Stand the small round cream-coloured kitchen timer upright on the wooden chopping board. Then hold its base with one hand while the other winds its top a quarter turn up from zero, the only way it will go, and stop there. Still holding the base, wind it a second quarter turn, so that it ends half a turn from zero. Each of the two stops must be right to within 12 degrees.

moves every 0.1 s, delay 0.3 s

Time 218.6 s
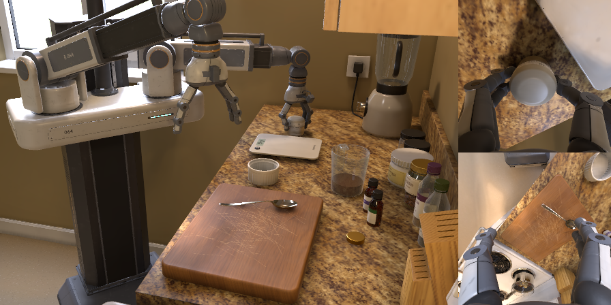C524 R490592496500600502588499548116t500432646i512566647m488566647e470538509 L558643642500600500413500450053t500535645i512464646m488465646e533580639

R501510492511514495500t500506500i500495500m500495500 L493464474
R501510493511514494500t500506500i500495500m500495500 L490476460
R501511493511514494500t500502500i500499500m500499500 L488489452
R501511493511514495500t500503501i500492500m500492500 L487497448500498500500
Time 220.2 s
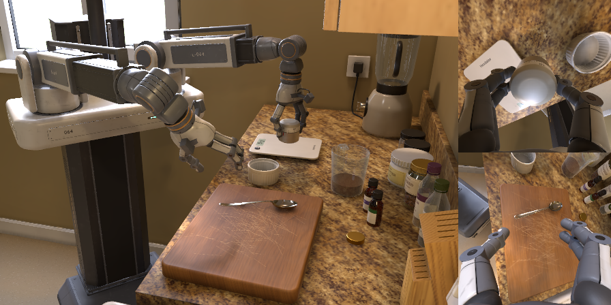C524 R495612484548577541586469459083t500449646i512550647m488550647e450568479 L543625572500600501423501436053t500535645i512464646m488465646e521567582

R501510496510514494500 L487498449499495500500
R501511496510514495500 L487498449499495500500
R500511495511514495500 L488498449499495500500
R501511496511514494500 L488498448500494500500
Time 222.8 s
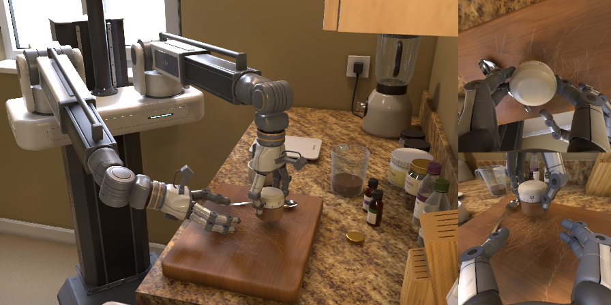C524 R501635475592534516518500402083t500449646i512550647m488550647e432607486 L523631479500600500440500420053t500535645i512464646m488465646e512571501

L500499501
L499503501
L499507501
L499510501
L500511501
L500509500
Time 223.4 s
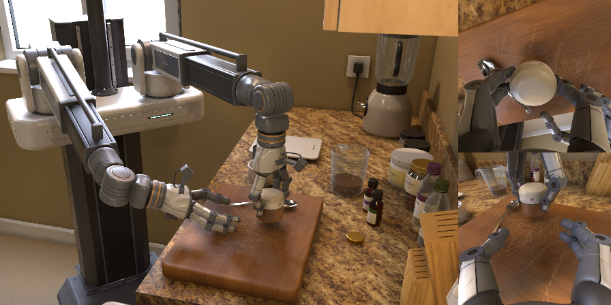C524 R501635475592534516518500402083t500449646i512550647m488550647e432607486 L523633479500600500440500420053t500535645i512464646m488465646e512573502

L500505500
L499501501
L499500501t500479495i500519496m500517497
Lt500493499i500507499m500506499
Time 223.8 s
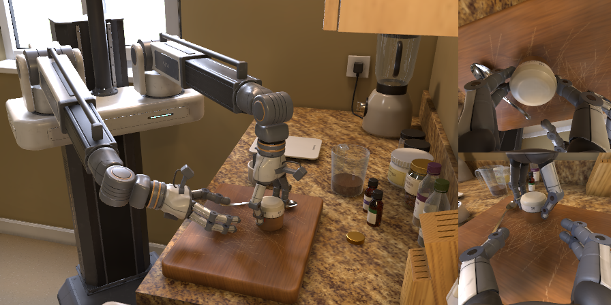C524 R501635475592534516518500402083t500449646i512550647m488550647e432607486 L523638478500600500440500420053t500535645i512464646m488465646e512576501

L500499501t500501500i500499500m500499500
Lt500502500i500498500m500498500
Lt500502500i500496500m500497500
Lt500503500i500496500m500496500
Lt500509500i500492500m500491500
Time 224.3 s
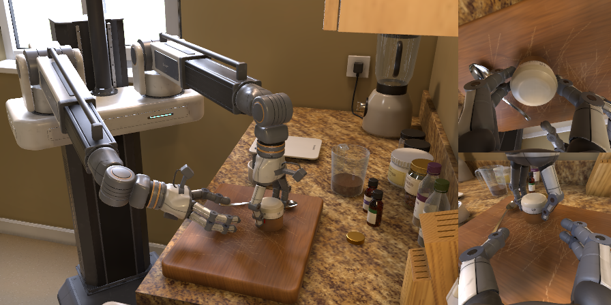C524 R501635475592534517518500402083t500449646i512550647m488550647e432607486 L523638478500600500440500420058t500538645i512462646m488464646e512577501

Lt500508500i500495500m500493500
Lt500505500
hold
R501499501t500504500i500496500m500496500 L499498501
R505500502t500508500i500495500m500495500 L499493501
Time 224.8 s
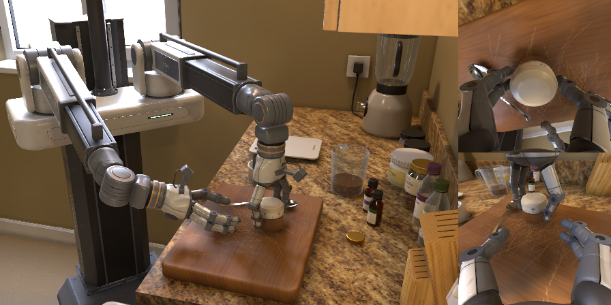C524 R501635475592534517518500402083t500449646i512550647m488550647e432607486 L523638479500600500440500420072t500545645i512456646m488456646e512577501

R511502503t500503500i500497500m500497500 L499487501
R517504504t500508499i500494500m500494500 L500484501
R522505504t500516498i500487499m500487499 L500485501
R524505505t500499500i500498500m500498500 L500491501
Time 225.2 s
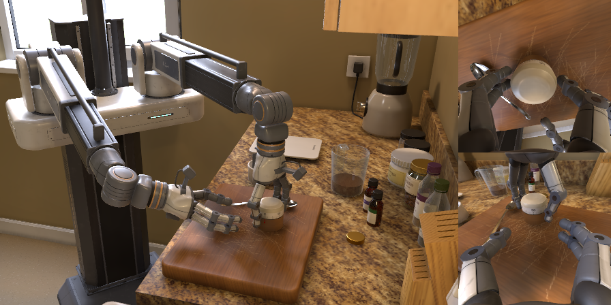C524 R503636475592534517518500402075t500454646i512546647m488546647e434608486 L523636479500600500440500420073t500545645i512456646m488456646e512575502

R525505505t500493500i500504500m500504500
R524504505
R524502506t500495500i500506500
R518500504i500502500
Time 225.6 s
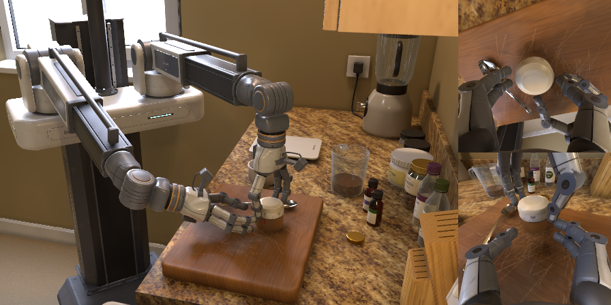C524 R513639477592534516517500402067t500458645i512542646m488541646e442610487 L523632479500600500441500420070t500543645i512456646m488456646e512572502

R513499503
R506499502i500499500
hold
hold
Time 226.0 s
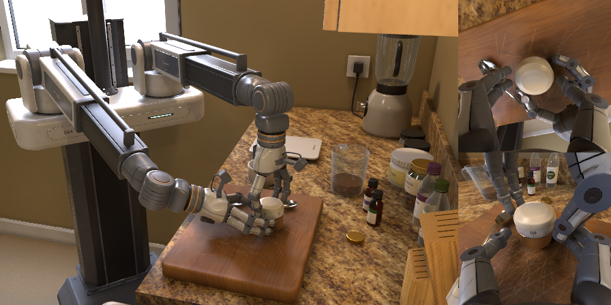C524 R521640478592534517518500402076t500453645i512547646m488546646e450611488 L523632479500600500440500420072t500545645i512456646m488456646e512572502

R499501500t500504500i500496500m500496500 L499498500
R499503500t500509500i500491500m500491500 L499498499t500495500i500505500m500505500
Rt500511500i500488500m500488500 Lt500488500i500512500m500512500
Rt500512500i500488500m500488500 Lt500488500i500512500m500512500
Rt500508500i500493500m500493500 Lt500488500i500512500m500512500
